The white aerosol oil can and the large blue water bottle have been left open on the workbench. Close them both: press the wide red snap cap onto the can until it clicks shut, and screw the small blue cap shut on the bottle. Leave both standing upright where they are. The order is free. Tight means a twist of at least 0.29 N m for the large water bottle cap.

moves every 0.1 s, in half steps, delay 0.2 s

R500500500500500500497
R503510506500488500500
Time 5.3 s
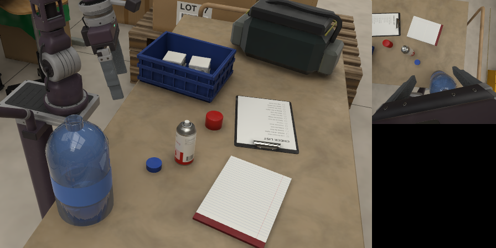C539 R471629443523597495506493400110e416560495

R508526515500468502492
R513546527501444504500
R519560536501424506491
R521570542499412506500
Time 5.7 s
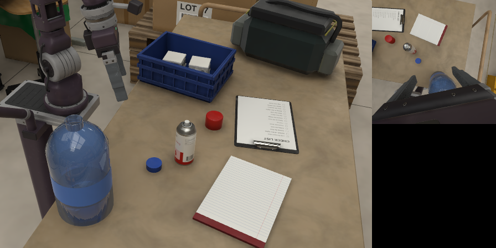C539 R472632445522597498520493402102e417560494

R522574544499406506495
R520574544499406506500
R519574542497404504496
R519574540496404502500
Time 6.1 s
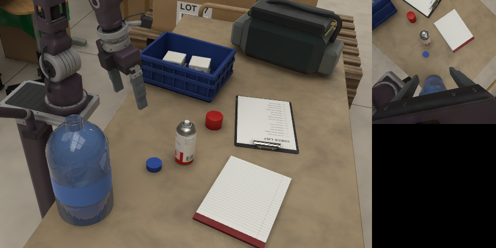C539 R476646453516598509572495430092e423560489

R519574540494404503496
R519574538494406503500
R519576538494406503500
R519576536494406501500
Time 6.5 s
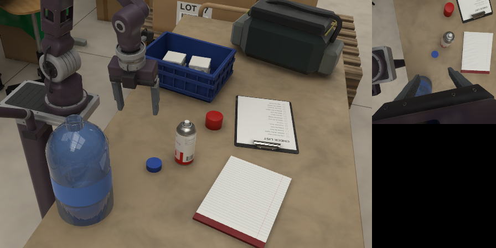C539 R480661461505599513599496489084e433561484

R521576536494406499496
R520574534496406497500
R520574532496406497500
R520576528495406495500
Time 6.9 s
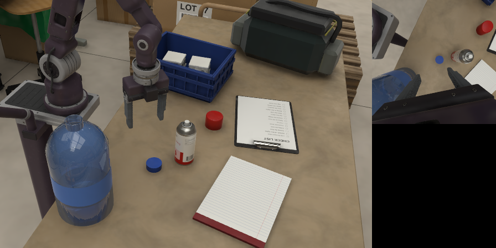C539 R484677468497600509586498551080e446564481

R517578526495406495497
R515578522495408493500
R512580519497408492500
R510576513497414492500
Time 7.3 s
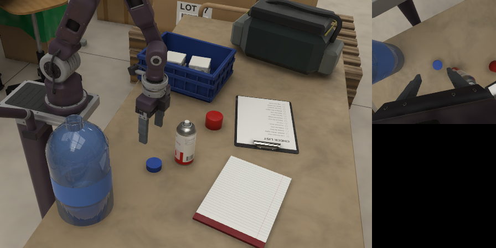C539 R487692473495600504538499593077e460569479

R507568507499424494500
R504552501499440494500
R502538500499458496500
R500522498498474496500
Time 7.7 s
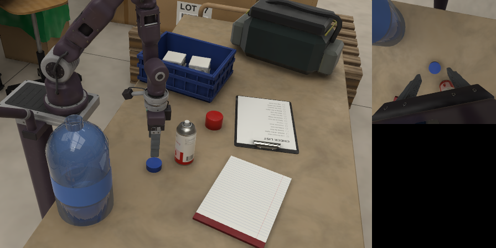C539 R489707476498600501482499598077e475578484

hold
hold
hold
R502500500
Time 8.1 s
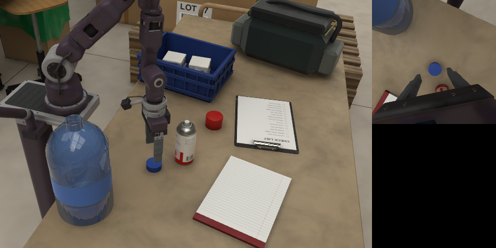C539 R489711476500600500466500594077e481583489

hold
R500500500
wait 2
R500502500500500500497
R500520502
R501540504
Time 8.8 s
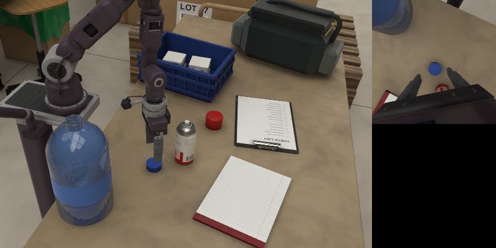C539 R489711476500600500467500594077e481583489

R501554506502500500500
R501558506502500500494
R501554504
R502546502
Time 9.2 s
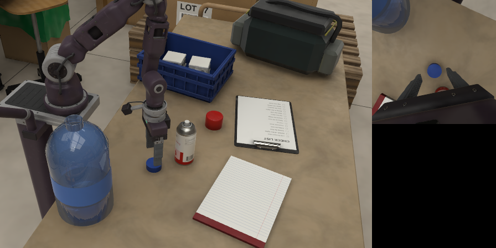C539 R489717476500600500467500594074e487589492

R500534500
R500526502
hold
R500506500500500500497
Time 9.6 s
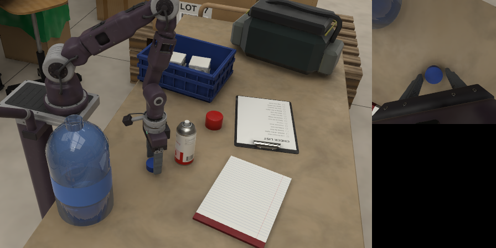C539 R489727477500600501467499594068e494600494

hold
R500500500500500500472
hold
hold
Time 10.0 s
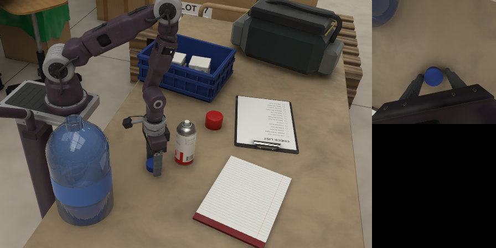C539 R489729477500600501467499594068e496602495

hold
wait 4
R500472500
R500442498498498500500
R500410498498496500500
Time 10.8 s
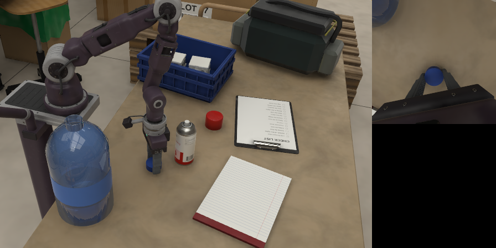C539 R489729477500600501467499594049e496602495

R496392499500494500500
R491378495
R486374488500496500500
R483372480500494500500
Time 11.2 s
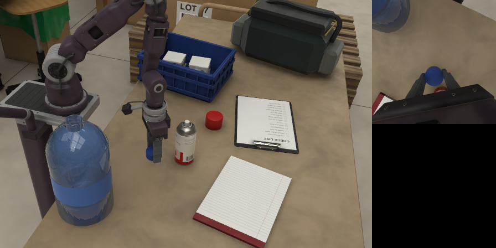C539 R489713477500600500465500594049e483585491

R479374474500494502500
R472374471500494502500
R468376472500494502500
R466378472500494502500
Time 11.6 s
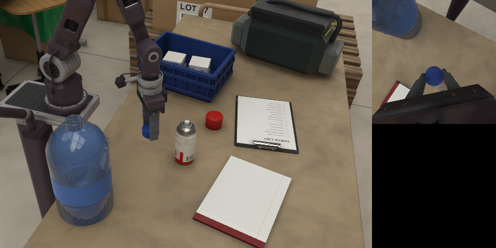C539 R486688474501600500462501592049e454567477

R464382470501494504500
R455386463501494504500
R444394457501494504500
R429408447500494502500
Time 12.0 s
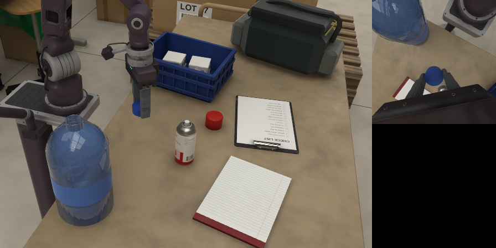C539 R480663468501600500458501591049e432560486

R418422438500494502500
R409442431498494502500
R404456430499494504500
R407472435
